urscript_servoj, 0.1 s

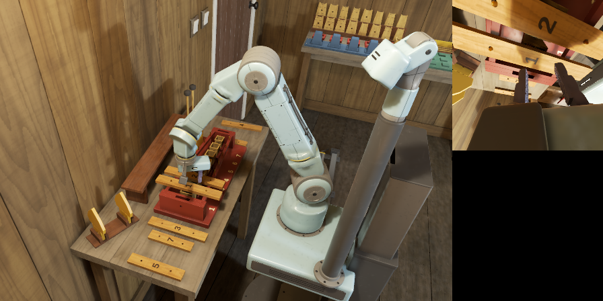R joints -20 24 -13 124 1 37 47, 457 67 138, 0 0 -100, -84 -54 -1, 40. Torso joints 517. Base. Camera 59 870 979, 24 -75 -62, -94 -35 5
servoj([-0.3527, 0.4209, -0.2302, 2.1722, 0.0160, 0.6507, 0.8190])
rq_move(113)
set_torso([0.517])
set_base([0.000, 0.000, 0.0000])

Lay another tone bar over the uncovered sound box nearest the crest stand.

servoj([-0.4539, 0.4326, -0.3185, 2.1614, 0.0749, 0.6677, 1.0817])
